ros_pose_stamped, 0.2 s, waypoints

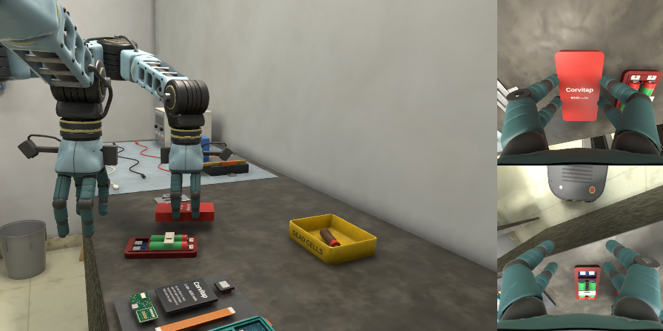R 329 45 934, -2 -1 -100, -8 100 -1, 71, tips 19 -43 131, 19 43 131, -19 44 131, -19 -44 131. L 480 181 907, 0 0 -100, 9 -100 0, 51, tips 19 33 130, 19 -34 131, -19 -34 131, -19 33 131. Base. Camera 561 -544 1178, 6 97 -24, 100 -5 5
right_pose: {position: {x: 0.3294, y: 0.0449, z: 0.9342}, orientation: {x: 0.040, y: -0.999, z: 0.003, w: 0.010}}
right_gripper: {position: 0.0707}
right_thumb: {thumb_x: 0.0186, thumb_y: -0.0435, thumb_z: 0.1311}
right_index: {index_x: 0.0186, index_y: 0.0434, index_z: 0.1309}
right_middle: {middle_x: -0.0186, middle_y: 0.0437, middle_z: 0.1308}
right_ring: {ring_x: -0.0186, ring_y: -0.0435, ring_z: 0.1311}
left_pose: {position: {x: 0.4801, y: 0.1811, z: 0.9070}, orientation: {x: 0.999, y: 0.043, z: 0.002, w: 0.002}}
left_gripper: {position: 0.0506}
left_thumb: {thumb_x: 0.0190, thumb_y: 0.0325, thumb_z: 0.1303}
left_index: {index_x: 0.0186, index_y: -0.0342, index_z: 0.1310}
left_middle: {middle_x: -0.0186, middle_y: -0.0338, middle_z: 0.1311}
left_ring: {ring_x: -0.0186, ring_y: 0.0330, ring_z: 0.1309}
base: {forward: 0.0000, left: 0.0000, turn_left: 0.000}

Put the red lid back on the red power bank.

right_pose: {position: {x: 0.3293, y: 0.0449, z: 0.9342}, orientation: {x: 0.040, y: -0.999, z: 0.003, w: 0.011}}
right_gripper: {position: 0.0703}
right_thumb: {thumb_x: 0.0186, thumb_y: -0.0434, thumb_z: 0.1312}
right_index: {index_x: 0.0186, index_y: 0.0436, index_z: 0.1309}
right_middle: {middle_x: -0.0186, middle_y: 0.0433, middle_z: 0.1309}
right_ring: {ring_x: -0.0186, ring_y: -0.0431, ring_z: 0.1311}
left_pose: {position: {x: 0.4729, y: 0.1541, z: 0.9269}, orientation: {x: 0.999, y: 0.043, z: 0.001, w: 0.002}}
left_gripper: {position: 0.0361}
left_thumb: {thumb_x: 0.0189, thumb_y: -0.0042, thumb_z: 0.1154}
left_index: {index_x: 0.0186, index_y: 0.0198, index_z: 0.1011}
left_middle: {middle_x: -0.0186, middle_y: 0.0200, middle_z: 0.1013}
left_ring: {ring_x: -0.0186, ring_y: -0.0192, ring_z: 0.1022}
